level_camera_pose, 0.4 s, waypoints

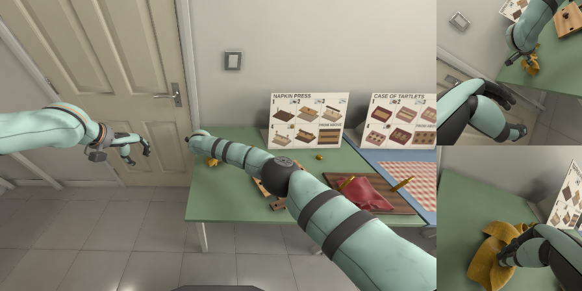R -20 510 486, -11 99 12, 73 0 68, 0, tips 13 37 105, 22 40 105, 6 46 106. L -251 343 320, 1 100 0, -50 0 -87, 34, tips 13 -16 105, 20 -63 105, 6 -63 106. Base. Head 0 34. Camera 571, 0 67 74, 100 -1 0
R495628371489599512573500568000t500500500i500500500m500500500 L437586330501600500450500413034t500500500i500500500m500500500 B500500500 E500500

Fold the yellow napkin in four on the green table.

R496627370488599512573500568000t501508498i498495499m500497499 L439585328500600500450500413034t499499500m500501500 E500499
